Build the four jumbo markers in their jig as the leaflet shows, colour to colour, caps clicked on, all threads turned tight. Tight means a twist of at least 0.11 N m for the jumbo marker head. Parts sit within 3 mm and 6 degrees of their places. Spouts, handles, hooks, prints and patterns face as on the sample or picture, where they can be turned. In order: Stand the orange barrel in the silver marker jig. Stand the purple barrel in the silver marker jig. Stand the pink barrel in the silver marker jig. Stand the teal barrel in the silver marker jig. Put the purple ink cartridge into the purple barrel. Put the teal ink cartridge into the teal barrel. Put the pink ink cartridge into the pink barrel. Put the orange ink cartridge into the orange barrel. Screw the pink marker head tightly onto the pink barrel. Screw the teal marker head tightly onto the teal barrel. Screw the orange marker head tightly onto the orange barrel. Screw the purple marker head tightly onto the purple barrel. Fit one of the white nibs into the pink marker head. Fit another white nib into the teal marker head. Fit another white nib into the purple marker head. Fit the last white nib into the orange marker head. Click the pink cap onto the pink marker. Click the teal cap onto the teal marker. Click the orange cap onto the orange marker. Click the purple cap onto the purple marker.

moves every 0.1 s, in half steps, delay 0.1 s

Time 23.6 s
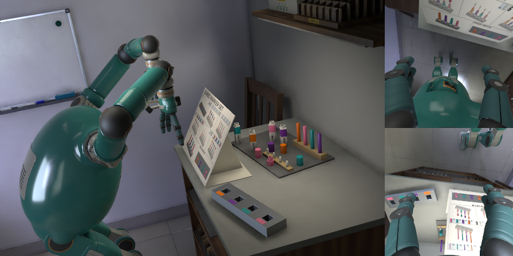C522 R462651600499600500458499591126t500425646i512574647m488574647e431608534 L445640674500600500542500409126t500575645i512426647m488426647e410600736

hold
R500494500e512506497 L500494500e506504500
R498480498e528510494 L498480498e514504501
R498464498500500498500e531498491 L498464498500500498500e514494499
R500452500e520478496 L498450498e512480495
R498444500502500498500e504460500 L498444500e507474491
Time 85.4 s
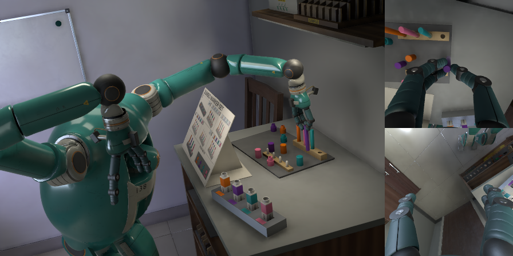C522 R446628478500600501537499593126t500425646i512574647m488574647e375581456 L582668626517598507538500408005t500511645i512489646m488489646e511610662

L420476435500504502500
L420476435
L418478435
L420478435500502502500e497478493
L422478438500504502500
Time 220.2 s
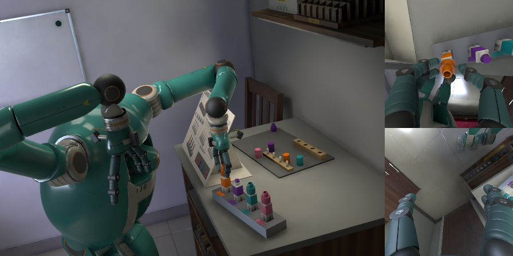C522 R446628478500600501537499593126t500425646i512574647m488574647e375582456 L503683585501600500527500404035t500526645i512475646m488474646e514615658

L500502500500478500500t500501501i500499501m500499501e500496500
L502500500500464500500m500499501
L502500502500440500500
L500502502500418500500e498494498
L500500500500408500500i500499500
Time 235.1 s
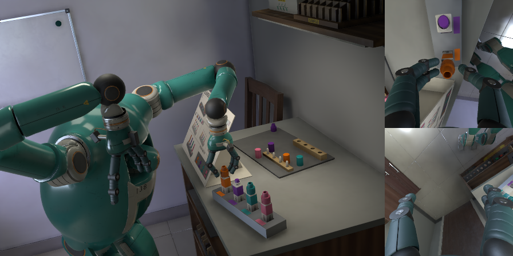C522 R446628478500600501537499593126t500425646i512574647m488574647e375581456 L503684585501600500412501452036t500527646i512474646m488474646e514616658

L502500498500388500500e499494494
L502500500502386500500
L502500500500386500500
L502500500500388500500
L502500500500388500500e500496502
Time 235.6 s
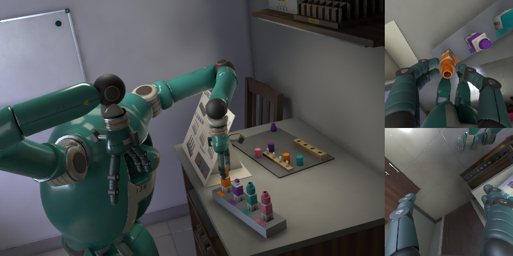C522 R446628478500600501537499593126t500425646i512574647m488574647e375581456 L503684585501600500497500400036t500527646i512474646m488474646e514615657

L502500500500388500500
L502500500500390500500
L502498500502388500500e500494500
L502500502502388500500
L502500502500388498500
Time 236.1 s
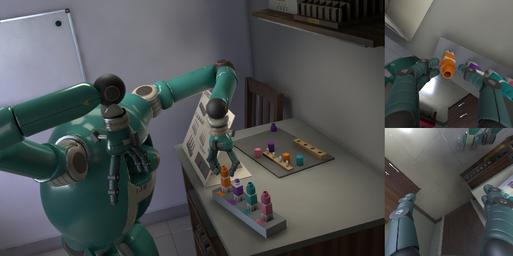C522 R446628478500600501537499593126t500425646i512574647m488574647e375582456 L504684585500600500585500447036t500527646i512474646m488474646e514615658

L500500502500388498500e499494504
L500500502500388500500
L500500502500388500500
L500500502500388500500
L500500502500396500500e498494500
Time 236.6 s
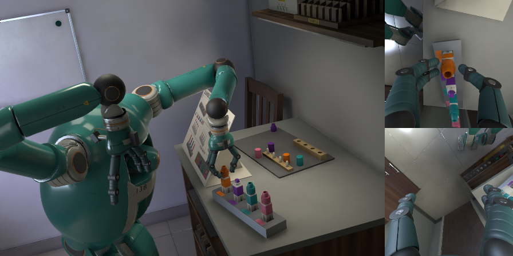C522 R446628478500600501537499593126t500425646i512574647m488574647e375582456 L504684586501600500589499545036t500527646i512474646m488474646e514614658

L498500502500434500500
hold
L500502500
L500500500500500500500
L500500500
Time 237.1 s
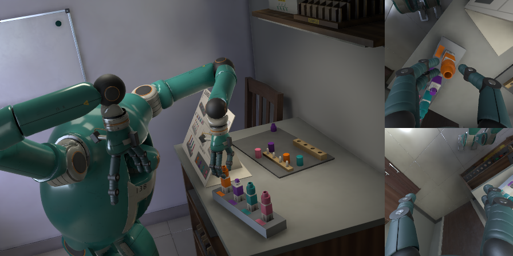C522 R446628478500600501537499593126t500425646i512574647m488574647e375581456 L503684586501600500556499583036t500527646i512474646m488474646e514613658

hold
Lt500495500i500503501m500503501
L502500500t500488500i500511501m500511501
Lt500492499i500508500m500508500
Lt500487496i500510497m500510497
L500498500500502500500t500474487i500520491m500519491
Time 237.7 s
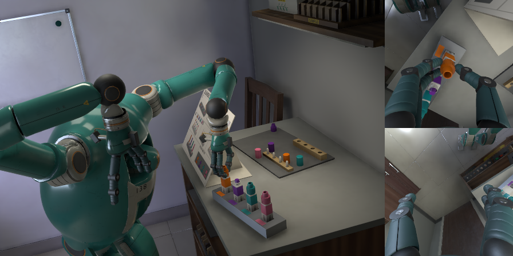C522 R446628478500600501537499593126t500425646i512574647m488574647e375581456 L504684586501600500556499583022t500520646i512480647m488481647e514613658

L500498498500506500500t500464478i500529486m500528486
L500500498500514500500t500462475i500531485m500530485
L500500500500526500500t500461473i500532483m500532483
L502500500500540500500i500532483m500533483
L502500500500568500500
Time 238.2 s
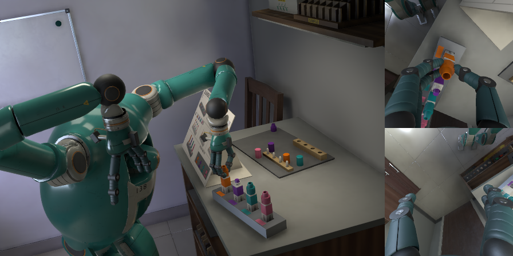C522 R446628478500600501537499593126t500425646i512574647m488574647e375581456 L504684586501600500568499574017t500516644i512483646m488482646e514613658

L502502498500594500500e501498496
L500502498500608500500
L500502498500612500500
L500500498500612500500
L500502498500612500500
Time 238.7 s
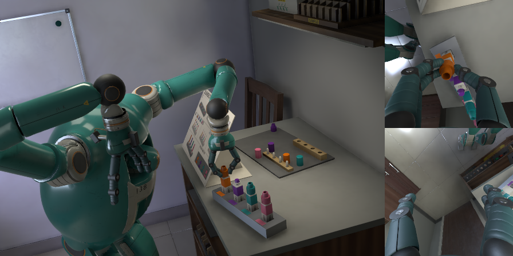C522 R446628478500600501537499593126t500425646i512574647m488574647e375582456 L504684586500600500600500493017t500516644i512483646m488482646e514614658

L498502498500612500500e501498494
L498500498500612500500
L498498498498612500500
L498500500498612500500
L498500500500612500500e501498496
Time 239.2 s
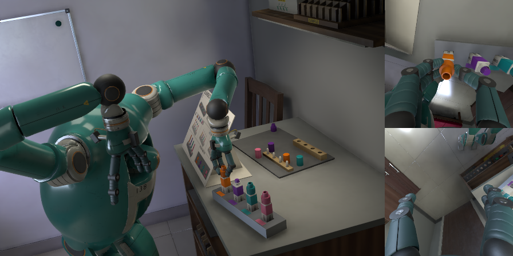C522 R446628478500600501537499593126t500425646i512574647m488574647e375582456 L503684585500600500545500411017t500516644i512483646m488482646e514615657

L498500500500612500500
L498500500498612500500
L498500500498612500500
L498500502500612500500
L498500502500612500500e500498500
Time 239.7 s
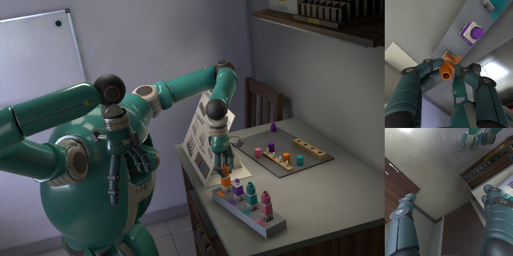C522 R446628478500600501537499593126t500425646i512574647m488574647e375582456 L503684585501600501446501416017t500516644i512483646m488482646e514616657

L498500502500612502500
L500500502500612502500i500533483m500534482
L500500502500612500500e499502504
L500500502500612500500
L500500502500612502500
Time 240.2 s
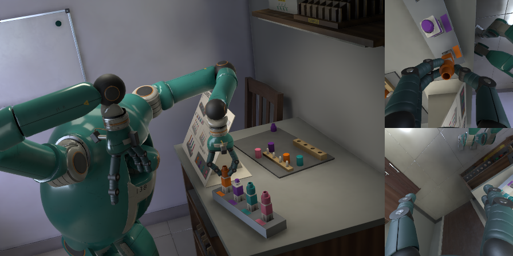C522 R446628478500600501537499593126t500425646i512574647m488574647e375582456 L503684586501600501400501503017t500516644i512483646m488482646e514617658

L500502502500612502500e499500506
L502502502500612502500
L502500502500612500500
L502500500500612500500e500500502
L502500500500604500500
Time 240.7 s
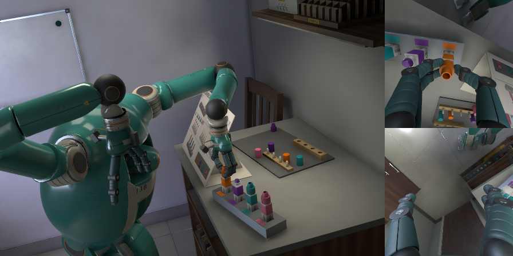C522 R446628478500600501537499593126t500425646i512574647m488574647e375582456 L503685586501600500451500587016t500516644i512483646m488482646e514617658

L502500500500566500500
L500500502502526500500
hold
L500500500500500500500
hold
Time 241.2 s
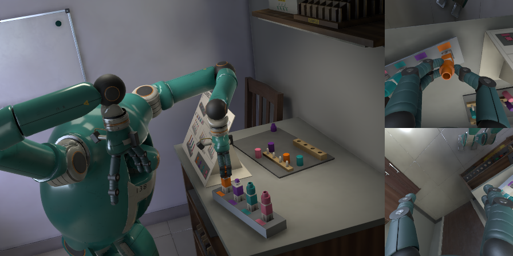C522 R446628478500600501537499593126t500425646i512574647m488574647e375581456 L503685586501600501490499599017t500516644i512483646m488482646e514617658

hold
Lt500470483i500526488m500527488
L500498500502498500500t500489496i500509497m500510497
L500498500500494500500t500501500i500499500m500499500
L500498500500490500500t500502500i500498500m500498500
L500500500500478500500t500502500i500497500m500497500
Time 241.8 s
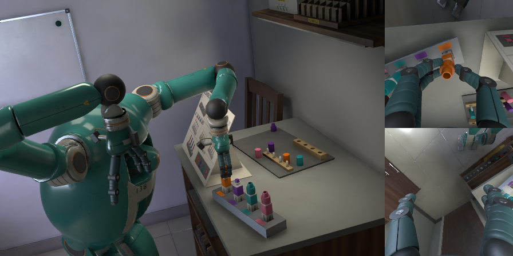C522 R446628478500600501537499593126t500425646i512574647m488574647e375581456 L503684586501600500486500599021t500518644i512481646m488480646e514617659

L498500500500462500500t500503500i500497500m500497500
L498500500500434500500t500506500i500495500m500495500
L498500500500410500500t500506500e500492498
L498500498500398500500t500505501
L498500498500394500500
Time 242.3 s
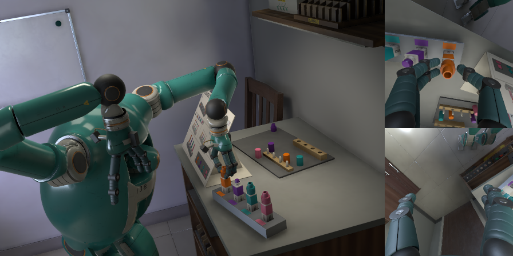C522 R446628478500600501537499593126t500425646i512574647m488574647e375582456 L503685586501600500436500577033t500525645i512475646m488475646e514617658

L500498498500394500500
L500500500500394500500e499496496
L500500498500394500500
L500500498500394500500
L500502498500394500500
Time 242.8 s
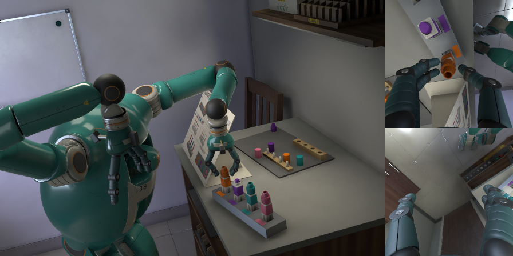C522 R446628478500600501537499593126t500425646i512574647m488574647e375581456 L503684586501600500401501489036t500527645i512475646m488474646e514616658

L500500498500394500500e500494498
L500498498500394500500
L500498498500394500500
L502500498502394500500
L502502498502394500500e501496496
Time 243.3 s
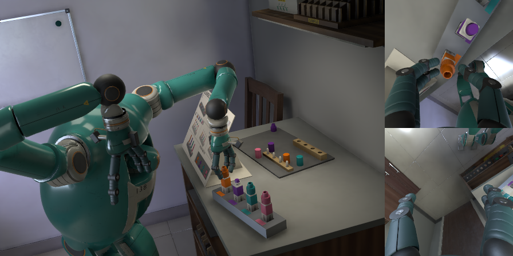C522 R446628478500600501537499593126t500425646i512574647m488574647e375582456 L503684585500600500454500411036t500527645i512475646m488474646e514616658

L502500500500394500500
L502500500500394498500
L502502500500394500500
L502500500500400500500e500494502
L502500500500438500500
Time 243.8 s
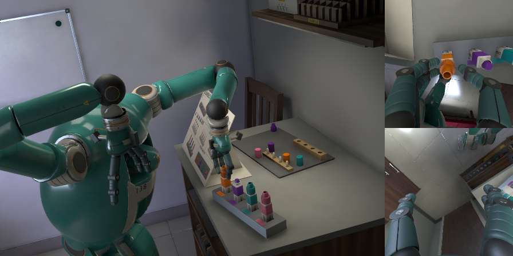C522 R446628478500600501537499593126t500425646i512574647m488574647e375581456 L504684585500600500547500412036t500527645i512475646m488474646e514616657

L500500500500478500500
L500498500500496500500
hold
hold
L498500500t500496500i500503500m500504500
L498498502t500489500i500511500m500511500
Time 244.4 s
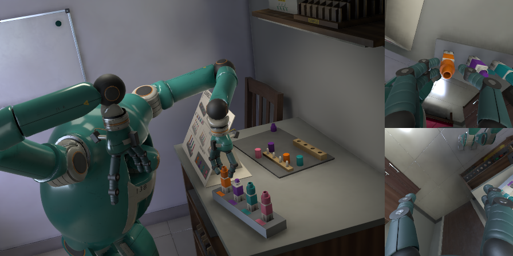C522 R446628478500600501537499593126t500425646i512574647m488574647e375582456 L504684585500600500563500422035t500527645i512475646m488474646e514615657

Lt500489497i500508498m500508498
L500498500500502500500t500498500i500501500m500502500
L500500500500508500500t500493498i500505499m500505499
L500500500500514500500t500476489i500519493m500519493
L500500500500524500500t500462476i500531485m500531485
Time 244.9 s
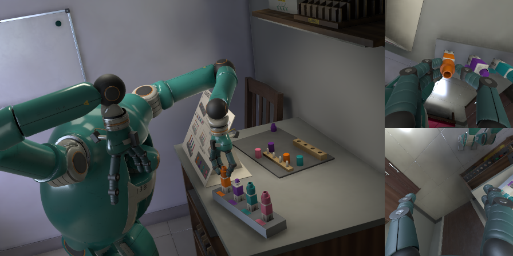C522 R446628478500600501537499593126t500425646i512574647m488574647e375582456 L503684585500600500560500420021t500518645i512481646m488481646e514615658

L498500500500538500500t500459472i500534482m500534482
L498500500500564500500i500534482
L498500500500586500500t500462473
L498502500500596500500m500535482e500498498
L498502500500600500500t500462474
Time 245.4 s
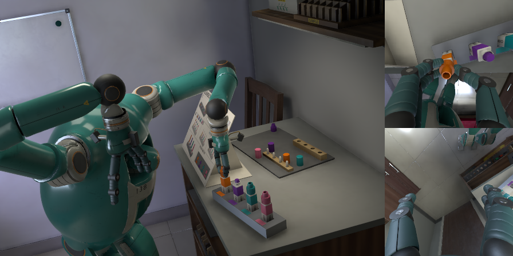C522 R446628478500600501537499593126t500425646i512574647m488574647e375582456 L503684585500600501509501400017t500516644i512482645m488482646e514616657

L498502500498600500500
L498502500498602502500
L498502500500600500500e501500504
L498502500500600500500
L498500502500600502500
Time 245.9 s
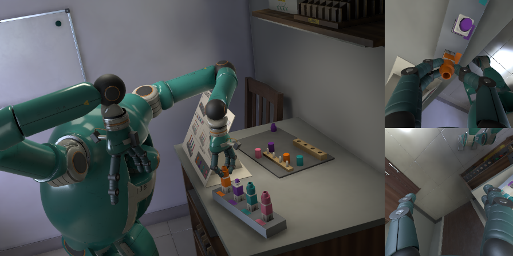C522 R446628478500600501537499593126t500425646i512574647m488574647e375582456 L503685585501600501426501433017t500516643i512482645m488482646e514616657

L500500502500596502500
L500502502500578502500e499498506
L500500502500556500500
L500500500500530500500
hold
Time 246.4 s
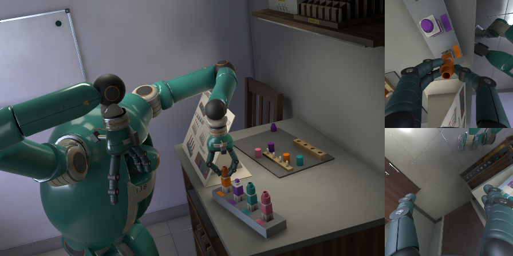C522 R446628478500600501537499593126t500425646i512574647m488574647e375581456 L503685586501600501400501495017t500516643i512482645m488482646e514616658

hold
L500500502500522502500
L500500502500542502500
L500500502500546502500
L500500500500540500500
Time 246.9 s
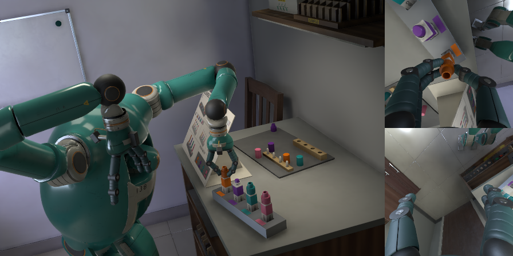C522 R446628478500600501537499593126t500425646i512574647m488574647e375582456 L503685586501600501401501516017t500516644i512482645m488482646e514616658

L500500500500536500500
L500500500500534502500
L498500500500524502500t500462475i500536481m500532482
hold
hold
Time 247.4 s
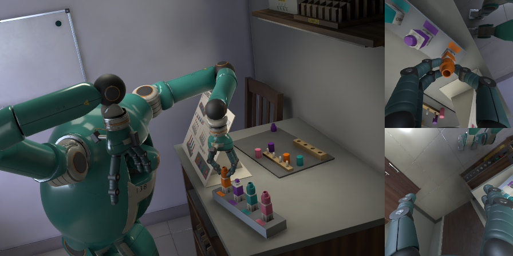C522 R446628478500600501537499593126t500425646i512574647m488574647e375582456 L503685586501600501409501541016t500516643i512480646m488485646e514617658

Lt500470483i500529487m500524488
L498498498t500489496i500511497m500509497
L498496498t500501500i500499500m500499500
L498494498t500502500i500499500m500498500
L498480498t500502500i500498500m500496500
L504466501500498500500t500503500i500497500m500495500e495474503
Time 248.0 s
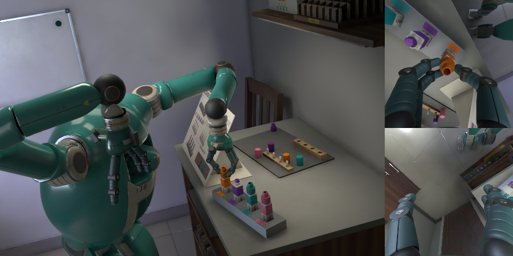C522 R446628478500600501537499593126t500425646i512574647m488574647e375582456 L502684586501600501409500542021t500519644i512477647m488484646e514617658

L525454510498486500500t500509500i500493499m500488500
L547452519498474502500t500510501i500494500m500490501
L569464530498468502500t500507501i500497500m500493501
L586482536498464502500
L594496539498462502500
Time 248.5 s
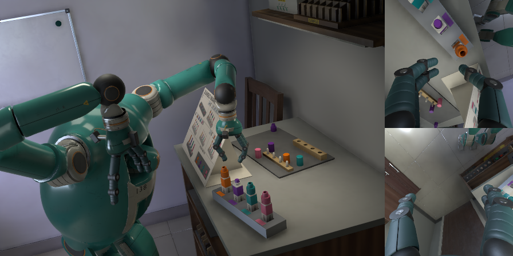C522 R446628478500600501537499593126t500425646i512574647m488574647e375582456 L514673591500600499403500524040t500528645i512471647m488472647e510611664

L596502540498462500500
L593508543497464497500
L590510545497464497500
L587510552498462500500e490502516
L581510559498462500500e488498518
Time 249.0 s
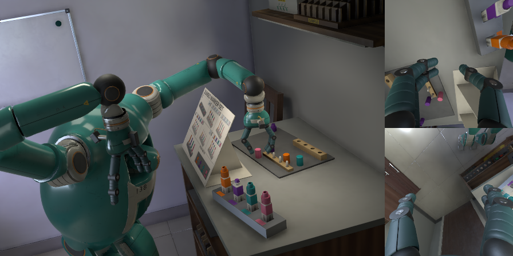C522 R446628478500600501537499593126t500425646i512574647m488574647e375582456 L539674603501600496401500489040t500529645i512472647m488472647e507612671

L573512569497464497500
L563512577497464497500
L551512585498462498500
L541512591498462498500
L532512595498464498500
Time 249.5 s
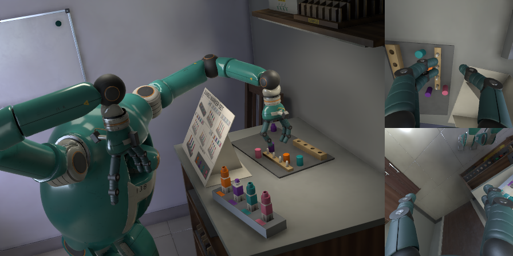C522 R446628478500600501537499593126t500425646i512574647m488574647e375582456 L556677623503600494410500455040t500529645i512472647m488472647e502613677

L521510597498464498500
L513512599498462498500
L508512600499462496500
L508512600499464496500
L507510600498464498500
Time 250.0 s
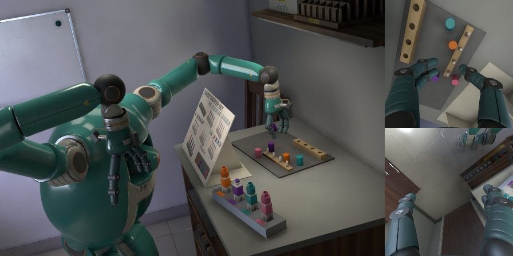C522 R446628478500600501537499593126t500425646i512574647m488574647e375582456 L560680650508600494431501428040t500529645i512472647m488472647e493611688

L506512602498462498500
L508512600498462498500
L507512600498464498500
L506510602498464498500
L508510600500464498500
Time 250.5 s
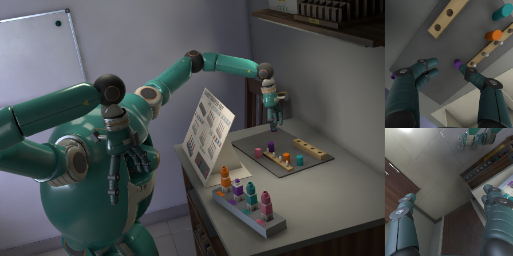C522 R446628478500600501537499593126t500425646i512574647m488574647e375582456 L562683677512599496460501409040t500529645i512472647m488472647e485610693

L508512600500462498500
L507514600502462498500
L507514600502464500500
L507516598500464500500e516514491
L507520596500464500500
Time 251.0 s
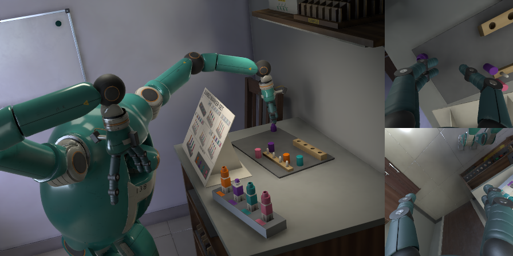C522 R446628478500600501537499593126t500425646i512574647m488574647e375582456 L564687704513599500493501400040t500529645i512472647m488472647e484611694

L507522579502470498500
L505526562502476498500
L502524537502482500500
L500522516502490500500
L502514502
